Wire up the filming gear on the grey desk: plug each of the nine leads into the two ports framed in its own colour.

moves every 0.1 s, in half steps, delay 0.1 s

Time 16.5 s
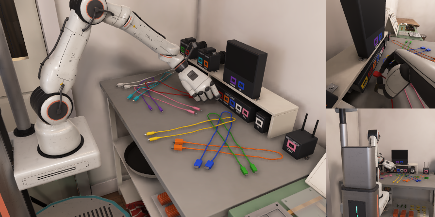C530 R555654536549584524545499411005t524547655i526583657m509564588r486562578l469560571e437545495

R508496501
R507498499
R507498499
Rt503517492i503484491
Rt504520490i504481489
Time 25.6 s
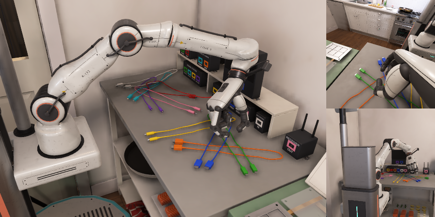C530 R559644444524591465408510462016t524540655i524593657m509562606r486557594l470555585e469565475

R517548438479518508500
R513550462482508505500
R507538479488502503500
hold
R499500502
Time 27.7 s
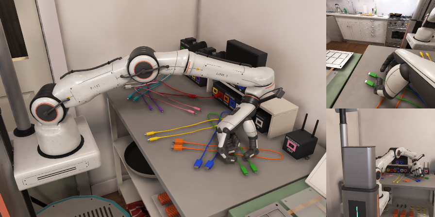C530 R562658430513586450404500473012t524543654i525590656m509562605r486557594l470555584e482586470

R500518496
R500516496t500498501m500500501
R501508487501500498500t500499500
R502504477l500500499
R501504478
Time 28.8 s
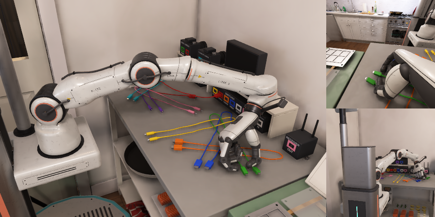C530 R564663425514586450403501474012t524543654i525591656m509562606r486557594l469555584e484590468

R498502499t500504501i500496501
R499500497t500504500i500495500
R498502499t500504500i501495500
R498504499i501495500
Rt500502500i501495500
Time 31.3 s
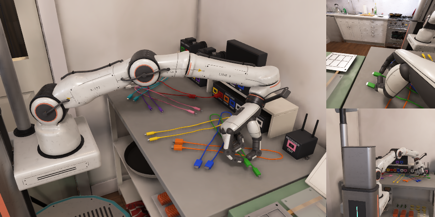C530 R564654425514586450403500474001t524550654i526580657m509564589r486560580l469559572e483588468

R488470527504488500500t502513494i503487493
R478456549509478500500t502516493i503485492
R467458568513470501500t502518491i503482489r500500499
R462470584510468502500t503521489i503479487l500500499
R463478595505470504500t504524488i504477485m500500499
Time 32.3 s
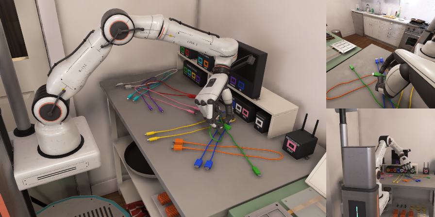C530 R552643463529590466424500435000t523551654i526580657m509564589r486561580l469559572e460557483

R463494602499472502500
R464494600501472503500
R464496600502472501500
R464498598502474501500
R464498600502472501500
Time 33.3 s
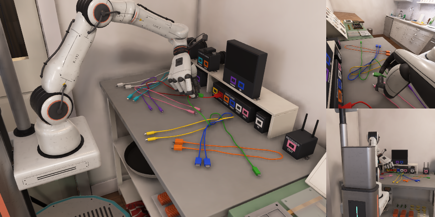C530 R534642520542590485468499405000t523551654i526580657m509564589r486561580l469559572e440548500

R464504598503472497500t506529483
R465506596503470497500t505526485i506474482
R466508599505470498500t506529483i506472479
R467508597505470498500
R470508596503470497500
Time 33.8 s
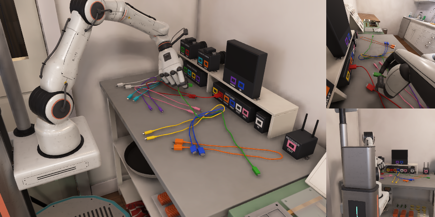C530 R525644548546589498495501400000t523551654i526580657m509564589r485561579l469560572e433549507

R469508598503468497500
R471510599505468498500
R474512596505470498500
R478512598505470498500
R484512598504468495500
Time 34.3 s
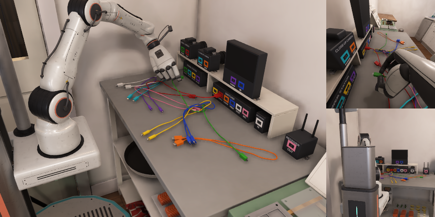C530 R517648576547587513523503403000t523551654i526580657m509564589r485561579l469560572e428552516

R490514601504468495500
R497516593506472496500
R509514577506480496500
R519510555505488498500
R525508538
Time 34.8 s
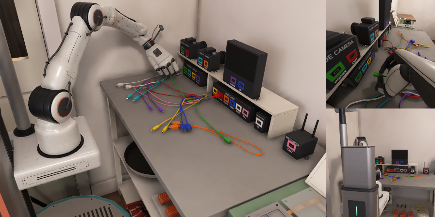C530 R515652603544586527546504411000t523551654i526580657m509564589r485561579l469560572e427560525

R522504519
R512500503503498499500
R503496497t506527485i506473481
Rt506523488i505476484m500501498r500501498l500501499
Rt505519490i504480487m500501497r500501497l500501498
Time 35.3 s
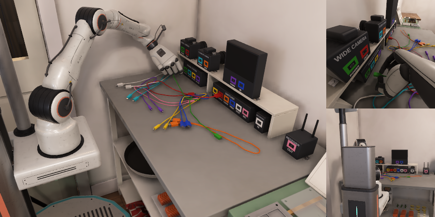C530 R519654608544585529549505413000t523551654i526580657m509564589r485561579l469560572e429564528

Rt504515493i503484490m500501497
Rt504513494i503486491m500500499r500501499
R500498496i503486492m500500501r500500501l501499501
R501498494
Rm500499502l501499502
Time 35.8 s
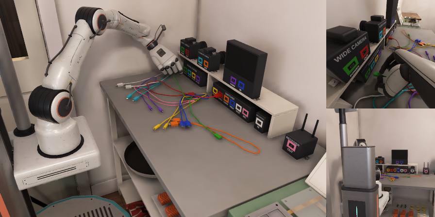C530 R519654608544585530549505413001t525550654i526580657m509565586r486562577l468560570e429564528

hold
hold
hold
R503496508
R508496517500498500500
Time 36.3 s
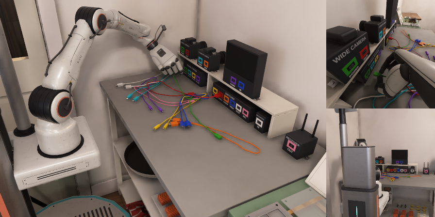C530 R519654608544585530549505413000t525550654i526580657m509564588r486562579l468560572e429563528

R511498514
R512496508
R508496501
R506498501
R507498499
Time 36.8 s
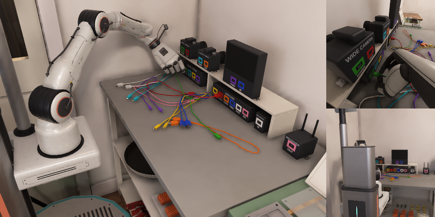C530 R522654611543585530550505413000t525550654i526580657m509564588r486562579l468560572e431567530

R508496497
Rt503515494i503485491m500500501r500500501
Rt504518492i504482489
R504498500t504521490i503479487
Rt505524488i505477485
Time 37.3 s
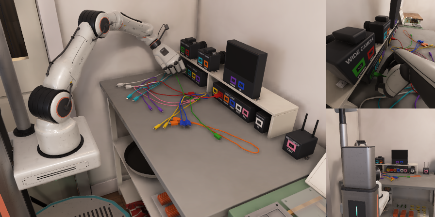C530 R523654611543585530550505413000t524550654i526580657m509564589r486561579l468560572e431567530

Rt505527485i506474482
Rt506529484i506472480
hold
hold
Rt506529483
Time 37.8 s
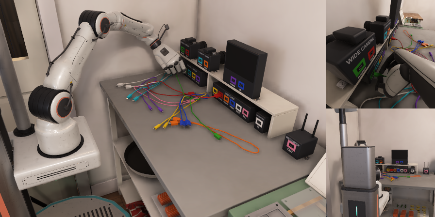C530 R523654611543585530550505413000t524551654i526580657m509564589r486561580l468560572e431567530

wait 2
R504496502500504500500
R506496505499508502500
R510498507499510502500
R510498507500510500500
R512498508500506500500
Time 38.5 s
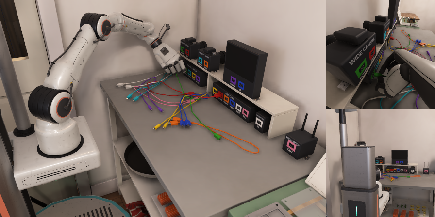C530 R524654612544586527545505411000t523551654i526580657m509564589r486561580l468560572e433571532

R513498506
hold
hold
R507500503
hold
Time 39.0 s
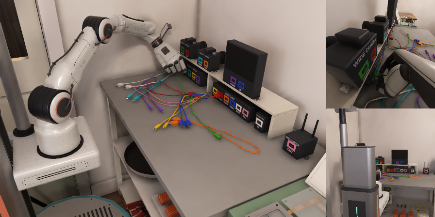C530 R525653612545586526543505410000t522552653i526580657m509564589r486561580l468560572e433574534

hold
Rt507528485
hold
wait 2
R504498502
R503498499
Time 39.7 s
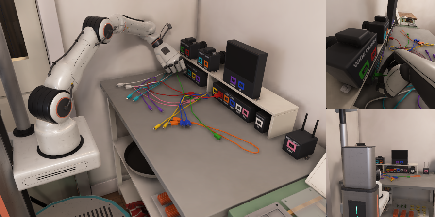C530 R525654612545586526543505410000t522552653i526580657m509564589r486561580l468560572e433574534

R501498498
hold
hold
Rt503515493i503484491
Rt499500500i500499500
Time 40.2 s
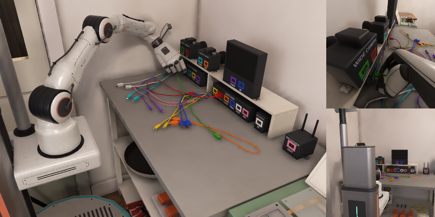C530 R525654612545586526543505410000t522552653i526580657m509564589r486561580l468560572e433573534

Rt500499500i500501500
Rt501498500i500502500
Rt501498500i500502500
R500498500t501498500
hold
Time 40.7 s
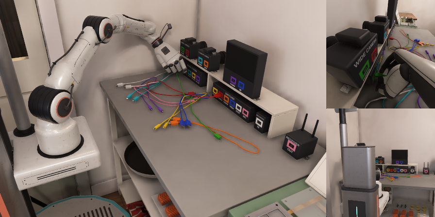C530 R525654612545586526543505410003t522549653i525583658m509564589r486561580l468560572e433573534

hold
R496498498t500501500
R491498496t500502500
R486498492504500502500
R482500487513500506500
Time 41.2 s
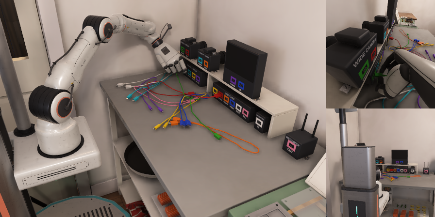C530 R524654612544586526543505410003t522549653i525584658m509564589r486561580l468560572e433573534

R485502484517500510500i500500499
R489506486517500510500
R493506490514500508500i500502499m500499505r500498503l501498503
Rt501499501m500499508r500497505l500498505
Rt502499501m500499508r500497510l501497508
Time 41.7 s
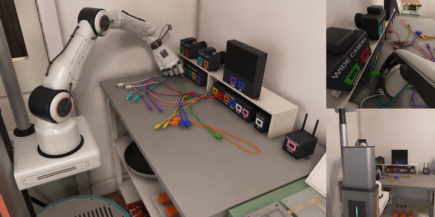C530 R521655610539584538542520411002t522550653i525585657m509563592r486560581l469558574e432564527

Rm499500509
Rm499500508r500500505l501500504
Rt500505500i500495500m500499507r500499505l501499505
R500494496t500505500
Ri500495500m500500502
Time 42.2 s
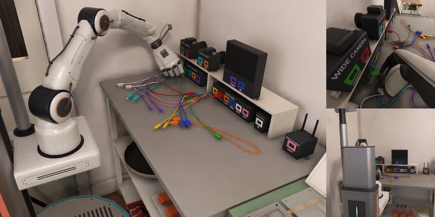C530 R521655610538584537542520411000t524551654i525584657m509562604r486557592l470556583e432564527

Rt501503500i501495500
R500498500i501495500
R498496504t500498500i500499499
R499496506t502511494i502488493m500500498r500500498l500501498
R500496504t503522487i504478486m500499495r500500496l501500496
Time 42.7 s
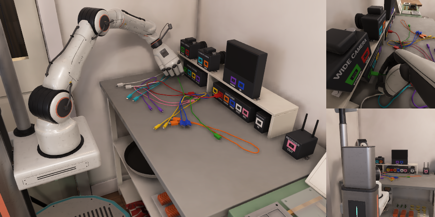C530 R521655611538584537542520411000t524553655i526580657m509562605r486557594l470555585e432564527

R505496504t505530482i506471481r500500496l501501496
R509494504m500500495r500500496l501501496
R514494504m500500495r500500496l501501496
R515496505t505530481r500500496
R517496506m500500496r500501496l500501497
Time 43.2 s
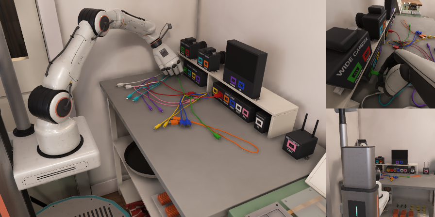C530 R520655612538585538542520411000t524554655i527576655m509561597r486557587l470557578e432565528

R518496504m500500496r500501496l500501497
hold
Rm500500496r499501496l500501497
hold
R513496501m500501497r499502498l500501498
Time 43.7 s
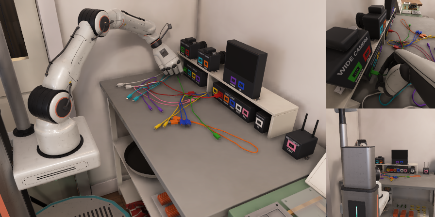C530 R520655612538584538542521411000t524554655i527576655m509561592r486558582l469558574e432565528

R504496500
R501496498m500502499r500502499l500501499
R497498497
R495498496
hold
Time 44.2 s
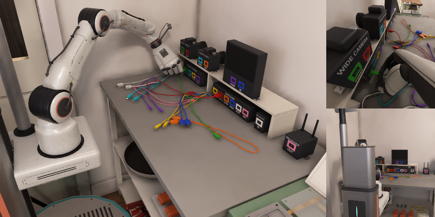C530 R520655612538584538542521412000t525554655i527576655m509563589r486560580l469560572e432565528

hold
R498496495500502500500t504527483i505477485m500500501l501499501
Rt502513491i502491493m500499506r500498503l501499502
Rt500496498i499507500m500497508r500498509l501498506
Rt500490500i498514502m500499514r500498512l501498507
Rt499489500i497515502
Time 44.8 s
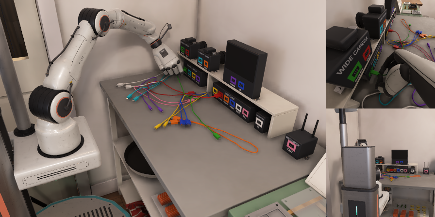C530 R520655612538584538542521412000t525554654i527576654m509562595r486558583l469558575e432565528

Ri498510502r500499506l500499502
Rt500497500i500502500l500500502
Rl500500502
R495490496500498500500i500498500l500500502
R491474491499496502500t500501500l500500502
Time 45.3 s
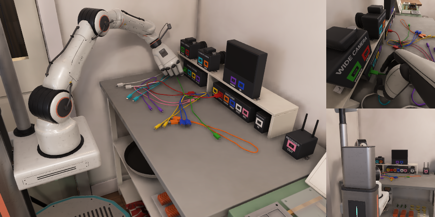C530 R520655612539584537541520411011t524543654i525590657m509562605r486557594l469557581e432565528

R482462485498488505500
R478460481495478511500l501500502
R480464482493466515500l501499501
R483474484490458517500l501499501
R488480483489452519500
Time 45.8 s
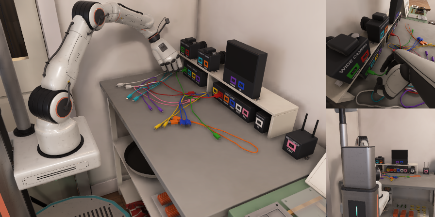C530 R515647609526588540554521419010t525544654i525589657m509562605r486557594l470556584e429556520

R490482484492452518500
R488482483492450518500
R488484483493450516500
R490486484495450515500
R488488483495448515500
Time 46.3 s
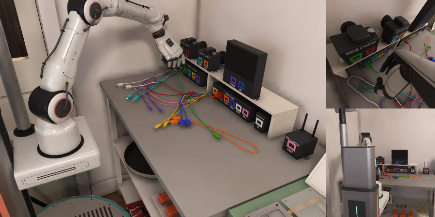C530 R510643605492593536582527449010t525544654i525589657m509562605r486557594l470556584e430550511

R489488482496448514500
R489490482499448513500
R487490481499446513500
R487490481500448511500
R484492482501448512500
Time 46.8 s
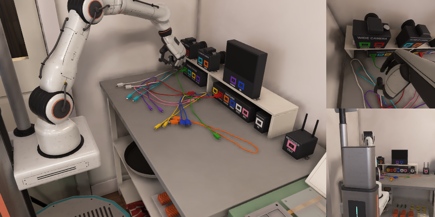C530 R505641600465591522592537492010t525544654i525589657m509562605r486557594l470556584e432547505

R485492480501448512500
R485494480504448511500
R483494479504446511500
R483496479506448511500
R481496478506448511500
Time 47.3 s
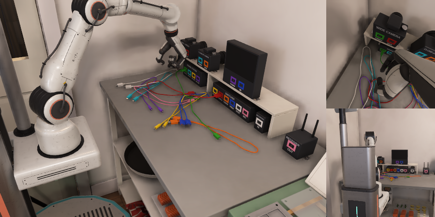C530 R500639595450587501581546537010t525544654i525589657m509562605r486557594l470556584e436548503

R481498478508448510500
R479498478508448510500
R480498476508448510500
R478498475511448509500
R477500474511448509500
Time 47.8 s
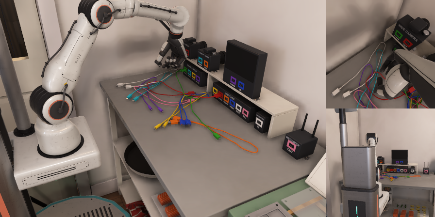C530 R495639589447582481549548573010t525544654i525589657m509562605r486557594l470556584e441551504

R477500474511448509500
R477502474510448511500
R476500471510450511500
R474502471512450512500
R472504470513448510500
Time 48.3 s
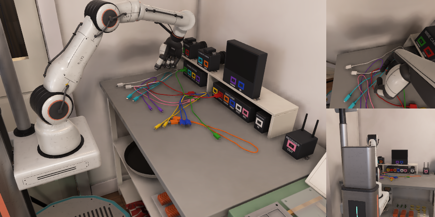C530 R489639581453581466504541591010t525544654i525589657m509562605r486557594l470556584e445555505

R472504470513448510500
R471504467510450511500
R471506467510450511500
R469508466512448512500
R469508466512450512500
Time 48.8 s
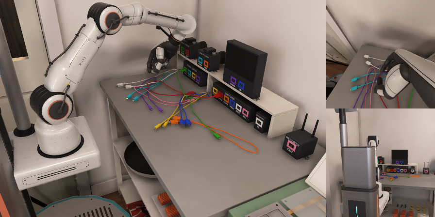C530 R482640573465583457456527586010t525544654i525589657m509562605r486557594l470556584e447557507

R470512464510450511500
R471514463510448511500
R469518462509448513500
R468524459509450515500
R467536457507452514500
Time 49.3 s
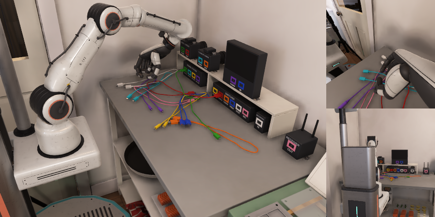C530 R475644564479586454419510557010t525544654i525589657m509562605r486557594l470556584e446558509

R471544458503462512500
R476546465500478509500
R487538476498490504500
R495516487
R498502495
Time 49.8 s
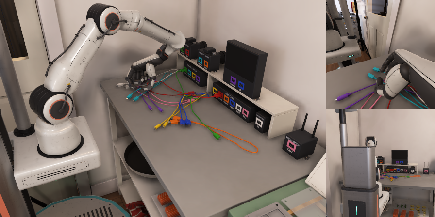C530 R469655555484587453405500533010t525544654i525589657m509562605r486557594l470556584e445559511

hold
hold
R500506489500508500500t500498501i500502500
R504516482500516500500
R504518482500516500500t500498500i500501500
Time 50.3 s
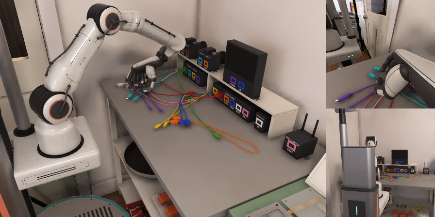C530 R469656554482587453407500536011t524544655i525590657m509562605r486557594l470556584e446558511

R501516487500512500500
R500516491
R497514492
R493508486
R488504477
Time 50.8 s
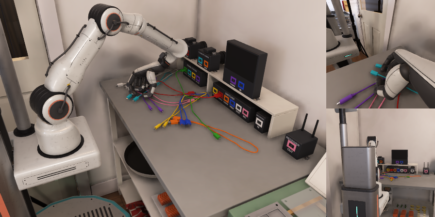C530 R469661551479586454410500543013t524542654i525591657m509562605r486557594l470556584e447558509

R488504479
R493506486
R497506492
hold
Rr500501500
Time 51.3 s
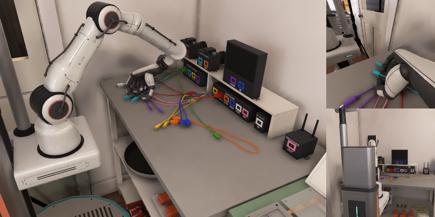C530 R467662548478587455410500543012t524542654i525590656m509562605r486557594l470556584e446556507

Ri499501500
hold
hold
R499494497t500501501r499500500
R498486495
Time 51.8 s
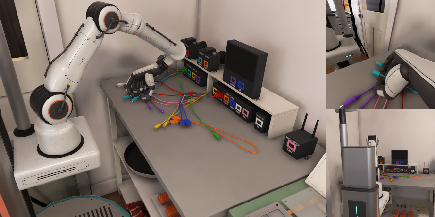C530 R467662548478587455410500543012t524542654i525591656m509562605r486557594l470556584e446556507

R492488488
R487496481
R491504485
R498508495t500499500i500500501r501500500
R499510497i500500501
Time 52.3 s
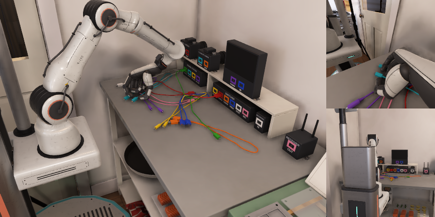C530 R465661545479587455410500543012t525543655i525590656m509562605r485557594l470556584e444554505

R499512497
hold
R500512496i499502502
Ri498503502
Ri498503503
Rt500503499i499500502
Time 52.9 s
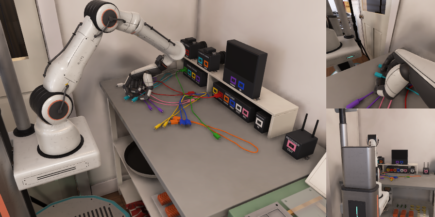C530 R465661546477587456410498543012t524542655i525589655m509562605r486557594l470556584e445554505

R502510496t500506500i500497502
R502508496i500497501
Rt500504500i500497501
Rt500503500i500496501
Ri500496501
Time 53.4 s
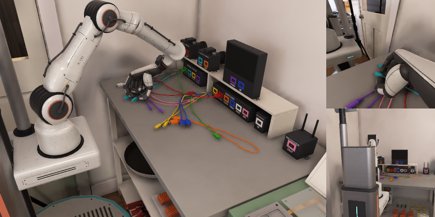C530 R465661546477587455410499543004t524548655i526586656m509562605r486557594l470556584e445555506

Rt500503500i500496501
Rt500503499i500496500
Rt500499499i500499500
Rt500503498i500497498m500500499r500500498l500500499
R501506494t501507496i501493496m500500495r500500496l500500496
